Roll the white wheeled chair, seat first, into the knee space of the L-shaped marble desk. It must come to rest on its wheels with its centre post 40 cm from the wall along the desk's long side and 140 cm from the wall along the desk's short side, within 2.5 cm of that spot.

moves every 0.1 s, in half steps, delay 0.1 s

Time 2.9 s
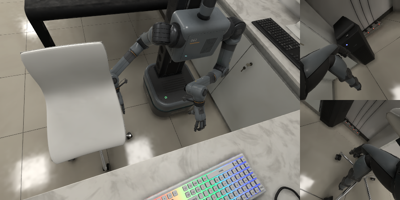C560 R476771391500600501532501405096t517487622i529606624m506607625r482607621e512693476 L598738352500600499468501595096t517513622i529394623m506393625r482393621e649710442

hold
R504500502
R510500503
R529502504499500502500
R553504503498500504500
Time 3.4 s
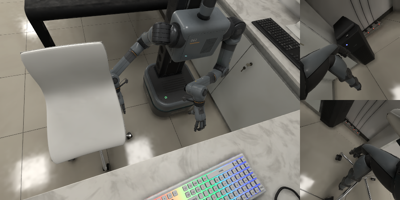C560 R477771391500600501532501405096t517487622i529606624m506607625r482607621e513692477 L598738352500600499468501595096t517513622i529394623m506393625r482393621e649710442

R573504490499500506500e522484523
R585504472499500506500e498480521
R581502457497500505500e470482509
R575500447498500504500e451488495
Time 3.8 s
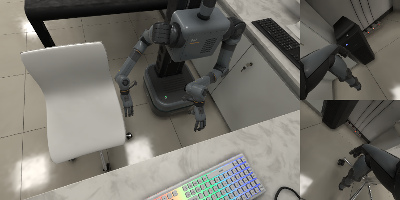C560 R491772388496600500532501405096t517487622i529606624m506607625r482607621e517690481 L598738352500600499468501595096t517513622i529394623m506393625r482393621e649710442

R568498438498500504500e441496479
R564496429498500504500e444510464
R554494427498500504500e467526456
R542494432498500504500e489534456
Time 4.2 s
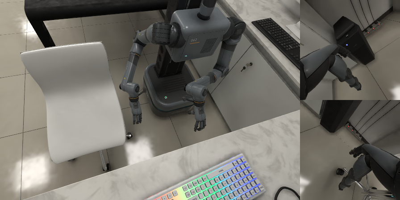C560 R507772373492600499532501405096t517487622i529606623m506607625r482607621e506689477 L598738352500600499468501595096t517513622i529394623m506393625r482393621e649710442

R526496450e496526464
R516496470e498514478
R506498488
hold
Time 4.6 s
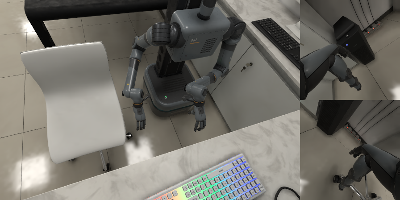C560 R512771364490600498532501405096t517487622i529606623m506607625r482607621e504695469 L598738352500600499468501595096t517513622i529394623m506393625r482393621e649710442

hold
R500500500
R500496500499500502500 L500496500
R500486500e500488500 L500486500e500488500
R500474500e498472499 L500474500e500474500
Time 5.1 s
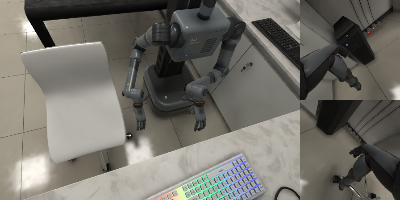C560 R512771363490599498532501405096t517487622i529606623m506607625r482607621e504695469 L598737352500600499468501595096t517513622i529394623m506393625r482393621e649710442

R500464500e498462499 L500464500e500462500
R500456500e502458501 L500456500e500460500
R500448500e501456503 L500448500e499458497
R500454500e501458503 L500452500e498460499
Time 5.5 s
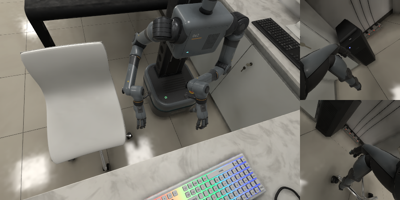C560 R512763363490599498532501405096t517487622i529606623m506607625r482607621e504688469 L598730352500600499468501595096t517513622i529394623m506393625r482393621e649703442

R500460500e500460500 L500458500e500460500
R500460500e500460500 L500460500e500460500
R500458500e500458500 L500458500e500458500
R499458502e500458500 L500458500e500458500
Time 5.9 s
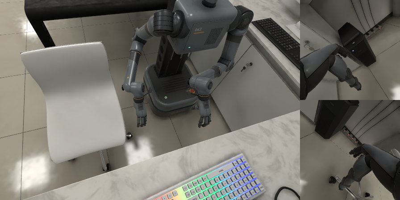C560 R512752363490599498532501405096t517487622i529606623m506607625r482607621e504679469 L598719352500600499468501595096t517513622i529394623m506393625r482393621e649694441

R500460500e500458500 L500460500e500458500
R500460500e500458500 L500460500e500458500
R500458500e500458500 L500458500e500458500
R500458500e500458500 L500458500e500458500
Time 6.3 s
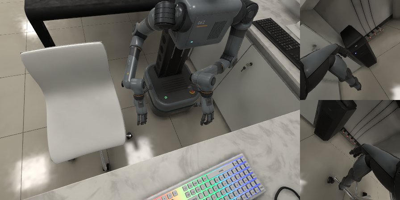C560 R512743363490599498532501405096t517487622i529606623m506607625r482607621e504669469 L598709352500600499468501595096t517513622i529394623m506393625r482393621e649685441

R500458500e500458500 L500458500e500458500
R500460500e500458500 L500460500e500458500
R500462500e500460500 L500462500e502460501
R500466500e499460497 L500468500e501460503
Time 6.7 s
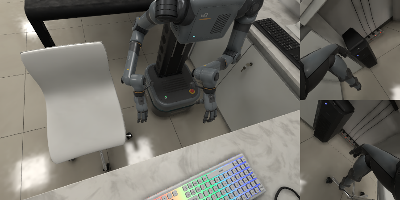C560 R512734363490599498532501405096t517487622i529606623m506607625r482607621e504660469 L598700352500600499468501595096t517513622i529394623m506393625r482393621e649676441

R500478500e499468497 L500478500e501466503
R500492500e501486498
hold
hold
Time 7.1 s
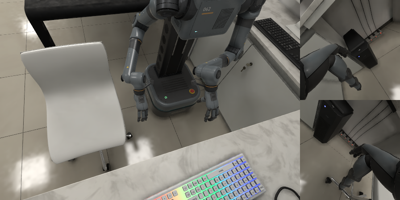C560 R512731363490599498532501405096t517487622i529606623m506607625r482607621e504654469 L598697352500600499468501595096t517513622i529394623m506393625r482393621e649669442

hold
hold
R500494500t500505501i499495501m500494500r500495500 L500496500t500495501i499505501m500506500r501506500e507498495
R496484498501502503500t500511502i499489501m500489500r501489500 L503492499498500499500t500489502i499511501m500511500r501511500e515494488
R490460497506504510500i499489501m500488500r501488500 L505482498495500497500i499511501m500512500r501512500e523490482
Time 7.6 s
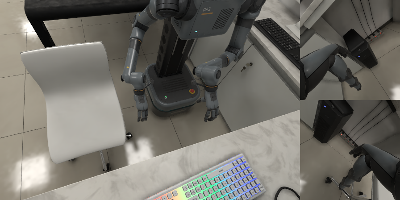C560 R512730363490599498532501405096t517488622i529605624m506606625r482606621e504654469 L598696352500600499468501595096t517512622i529395624m506394625r482394621e650669441

R482436495510506516500t500512500i499488500m500488500r501489500 L507472499493498496500t500493500i500505500m500505500r500505500e517492484
R470418493511510522500t500511500i499489500m500488500r501488500 L510462498492498494500t500496500i500504500m500505500r500505500e510494489
R461406493512510524500t500510500i500496500m500495500r500495500 L509456496489498492500t500496500m500504500
R455402492511508526500t500505500i500496500m500495500r500495500 L509454496489498492500t500495501i500504500m500503500
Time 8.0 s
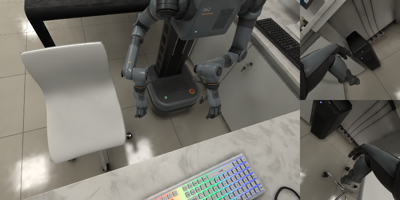C560 R508718363479598504527510404069t517503624i527589625m506590625r484590621e506655469 L600691352503600494467506594079t517501624i528406625m506405625r483405621e654667439

R449402494509508525500t500503500m500499500e469502473 L511454497489498492500t500498500i500501500
R446404495510506523500t500508500i500494500m500497500 L512454495488498494500t500496500i500502500m500501500e497500496
R442408495510504521500t499500500i500499500m500499500 L513454496488498494500t500501499i500499500e496500498
R437412496508504520500t500506500i500497500m500497500r500499500 L513454498489498492500
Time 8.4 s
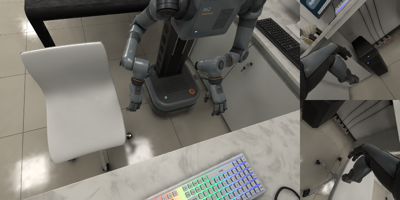C560 R496696361462592513518521404059t517510624i527584625m506586625r484586621e500655464 L602681350509598485466517593072t517496624i528409625m506408625r483408621e654667437

R434416497506504519500t500497500i500502500m500499500 L511454497489498492500i500499500
R428418499504502518500i500501500 L512454495489498492500
R425420502503500515500m500501500 L512454495487498491500
R421424504502498514500 L511454497487496491500
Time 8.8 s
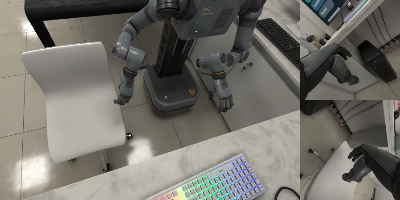C560 R481678361450585518512527405057t517511624i527584625m506584625r484585621e491653458 L605671349515596477466527590073t517498623i528408625m506409625r483408621e655666435

R418428507500498513500e463470494 L511454497489496492500
R417432509498496512500 L512454495489498492500
R413434511497496510500 L512452495489498492500
R409438514495496509500 L513454496489498492500e511488479
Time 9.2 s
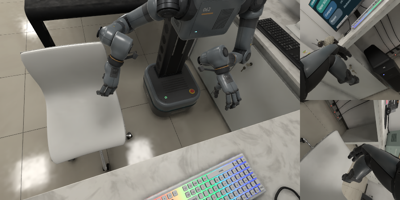C560 R463661362442580517512528405058t517509624i527584625m506585625r484585621e484648456 L607660348522592468466538586073t517498623i528408625m506409625r483408621e655664432

R409442516494494508500 L512454495488498494500e513486480
R407446519492492507500 L512452495486498493500
R404450524490492506500 L513452496487498491500
R402456528489492503500 L513454498489498492500
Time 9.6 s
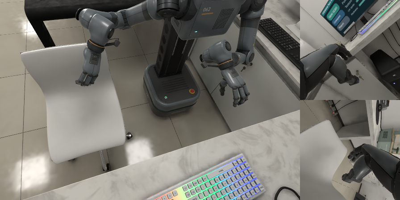C560 R446650365438578511514525404058t517509624i527584625m506585625r484585621e481643458 L610651347526588461467546582073t517498623i528408625m506409625r483408621e658662428

R401460530487490502500 L512452495489496492500e495496488
R400464536484490501500 L512452495487496491500e485502494
R400470540482490500500 L512452495487498491500e485504499
R398476544479488496500 L513452496487498491500e492498494
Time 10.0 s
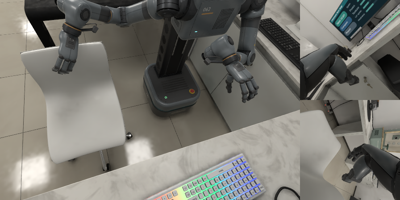C560 R421639372437578498522515404058t517509624i527584625m506585625r484585621e480641459 L613639346534581453469557576073t517498623i528408625m506409625r483408621e657661425

R401480548478486495500 L513452496487498491500e503490486
R403486553476486494500 L512454495487498491500e508486480
R406492555476488494500 L512454495488498494500
R419500552479490493500 L511460497489498494500
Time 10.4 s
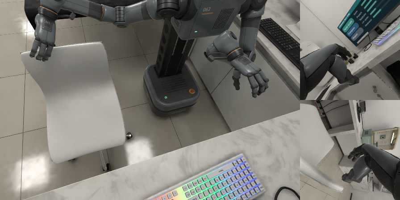C560 R400635381442578478532497405058t517509624i527584625m506585625r484585621e477640456 L616628345540574445472566569073t517498623i528408625m506409625r483408621e656659423

R438502542483490493500 L508468497492498494500
R461502527488494496500 L506480497494498495500
R482502513 L504490497
R495502506500500500500
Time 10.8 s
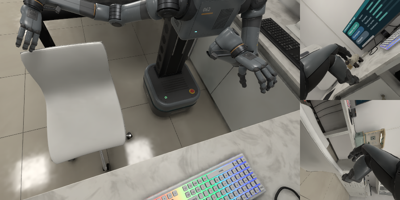C560 R386634390448577464538483409058t517509624i527584625m506585625r484585621e472636452 L618621344543569442474571565073t517498623i528408625m506409625r483408621e657657420

hold
hold
hold
R502510496t500505500i500495500m500495500r500495500
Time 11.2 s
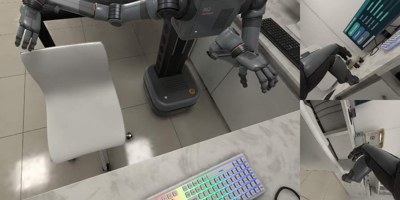C560 R385635391448577463538482409058t517509624i527584625m506585625r484585621e472635452 L618621344544568441474572564073t517498623i528408625m506409625r483408621e657657419

R504522493499500502500
R503536490m500495500r500495500
R503546490t500504500i500495500m500495500r500495500
R502552492i500495500m500495500r500495500e514526489
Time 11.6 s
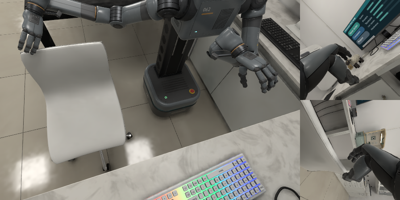C560 R386641389447576463539482409049t517514624i526579625m506580625r484580621e473638452 L618621344544568441474572564073t517498623i528408625m506409625r483408621e657657419

R502550492t500504500i500495500m500495500r500495500e514524487
R502542492t500504500i499494500m500495500r500495500
R503532495t500504500i499494500m500495500r500495500
R502522496t500505500i499494500m500495500r500495500
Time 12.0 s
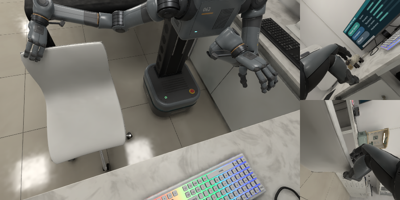C560 R386651387447576463539482409038t517518624i526572625m506573625r485573621e476642450 L618621344544568441474572564073t517498623i528408625m506409625r483408621e657657419

R501514498t500505500i499494500m500495500r500495500
R501506498t500505500i499494500m500495500r500495500
R501504498t500502500i499494500m500495500r500494500
R501502498t500500499i499494500m500495500r500494500
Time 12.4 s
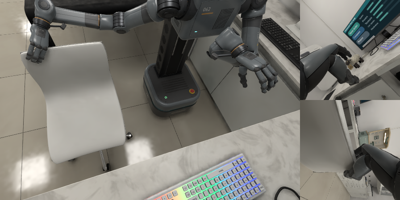C560 R386653387447576463539482409027t517522624i525565625m506567625r486567621e477644450 L618621344544568441474572564073t517498623i528408625m506409625r483408621e658657419

R500504500i500499500m500495500r500494500
Ri500500499m500494500r501494500
Rt501508499i499494498m500499499r501494500
Rt502520496i499487496m500497498r500497499
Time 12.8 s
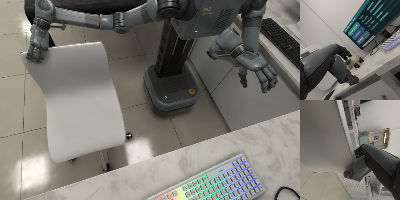C560 R386654387447576462539482410026t516521623i525564625m506563625r486561622e477644449 L618621344544568441474572564073t517498623i528408625m506409625r483408621e658657420

R499502502t503530491i499482494m500494496r500495498
Rt504532490i498482494m500492497r500494498
Ri498481493r500494498
Rt504531490
R496502498
R493502492500496500500
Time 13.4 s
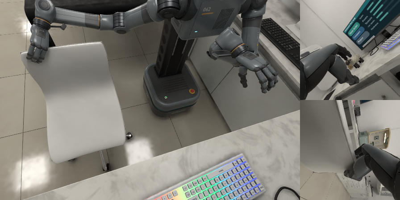C560 R386654387447576462539482410023t516523623i525562625m506563624r486560622e477644449 L618621344544568441474572564073t517498623i528408625m506409625r483408621e658657420

R490502477500488500500
R489502460500484500500
R502502445500482500500
R522502435500480500500i499483494
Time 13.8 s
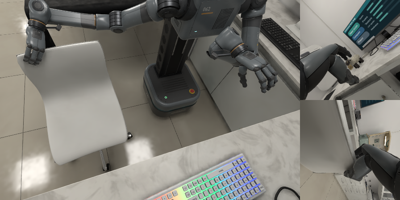C560 R384654382450576458546482413023t516521624i525561625m506561624r486559621e474641446 L618620344544568441474572564073t517498623i528408625m506409625r483408621e657657419

R546500429501484498500e503514472
R560500432501488498500i499486494m500496498r500497499e515528481
R565502439e522534491
R562502451500496500500e526532498
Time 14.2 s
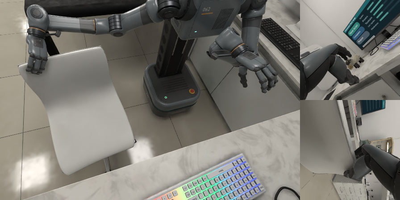C560 R391654370454576454554483417023t516521624i525561625m506560624r486558621e473642441 L618621344544568441474572564073t517498623i528408625m506409625r483408621e658657419

R555502463i499483494
R542502475
R528502485i498481493r500496498
hold
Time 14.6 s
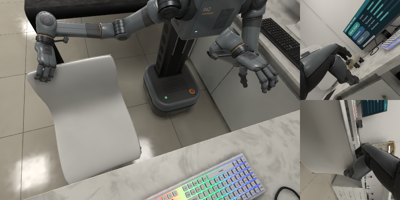C560 R403654361455576454555483418023t517524623i525563626m506562624r486559621e478648441 L618621344544568441474572564073t517498623i528408625m506409625r483408621e658657420

R504502500
hold
hold
hold
R495502493500494500500i498479492m500493497 L495502502499502502500t500498500r500504500
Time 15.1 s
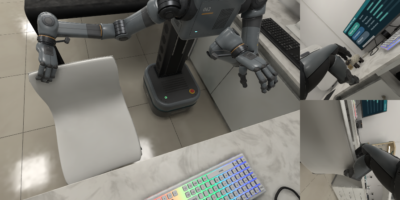C560 R404654360455576454555483418022t518524623i525564626m506562624r486559621e479649441 L618621344544568441474572564073t517498623i528408625m506409625r483408621e657657420

R488502485500488500500 L486504506499504506500t500493501i500503500m500502500
R481502472500482500500 L465512511500512513500t500497500i500502500r500502500
R477502466500478500500 L440520516500520522500t500496500m500501500r500501500
R479502462500476500500 L421528518503526529500t500491500i500504500m500503500r500501500e475520518
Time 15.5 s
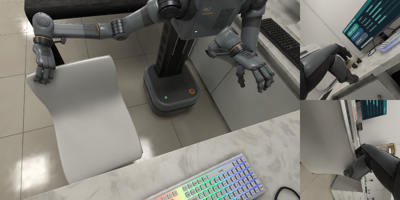C560 R402654357458576451560483422022t518524623i525564626m506562624r486559621e475645437 L614622345537570439474571565067t517494624i527410625m506410625r484411621e656658421

R487502464500478500500 L412534517504528531500t500501500i500502500m500502500e476520521
R501502467500484500500 L409536514505530534500e475520527
R517500471500488500500t501530490r500497499 L409536511504530536500e475520530
R534500468 L410538509507530535500e481518528
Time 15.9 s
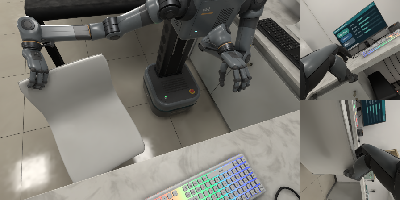C560 R399654350466576445570482431022t518523623i525563626m506562624r486558621e469638429 L594629348507577436473563573063t517492624i527413625m506412625r484412621e650663426

R544502467 L410542508509530534500e482516527
R552502469 L410540508509530534500e483514525
R555500472500498500500 L409540507511530535500e484512523
R558500479500502500500 L408538508511530535500e483510520
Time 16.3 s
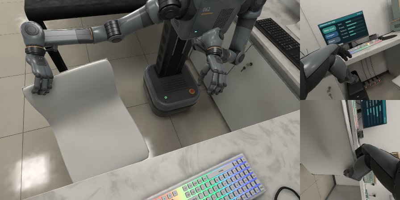C560 R406654344466576445572483433022t518523623i525563626m506561624r486557620e472642428 L573638350474578443475552582065t517494624i527413625m506412625r484412621e646666431

R562502485501506498500 L406538512513528536500e482508518
R567502492501510498500 L404536515513528536500
R570502496500512500500 L407532519514526534500
R568502499500514500500t499530490i498478491e542538528 L408530525516524535500
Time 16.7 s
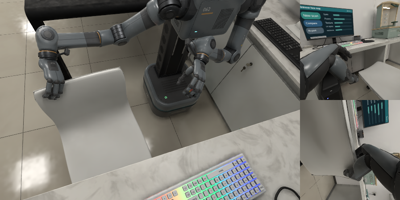C560 R418654340463576447567483428022t519524623i525564626m506561624r487557620e478649432 L551646353443571459482538591065t517494624i527413625m506412625r484412621e641668435

R567502501499514497500e543536525 L408526529517522536500
R562502503499512497500 L421520531516518531500e478502507
R553502503501512498500 L434514531511516526500e495496488
R539502502500508500500 L458508521507510517500e506494480
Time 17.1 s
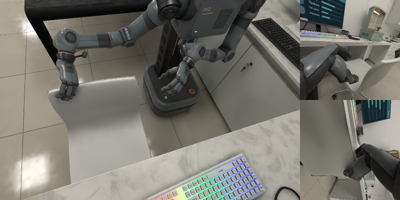C560 R431654340456576452557483420022t519524623i525565626m506562624r487557620e487657438 L531651360422558478490522597065t517494624i527413625m506412625r484412621e635669438

R529502501500504500500t498529491i498476491r500499500 L479506510504504509500e507494483
L492502503503502504500
hold
hold
